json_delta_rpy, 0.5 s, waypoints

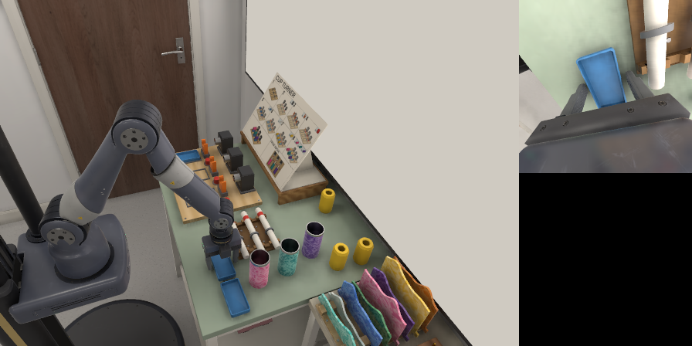R 448 -108 18, 0 1 -100, 100 -1 0, 74. Base. Camera 260 -776 977, 31 70 -65, 93 -37 5

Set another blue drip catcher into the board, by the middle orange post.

{"arm": {"position": {"x": -0.3, "y": -0.4, "z": 0.8}, "rotation": {"roll": 0.0, "pitch": -0.1, "yaw": 0.0}, "grip": 0.27}, "base": {"forward": 0.0, "left": 0.1, "turn_left": 0.0}}
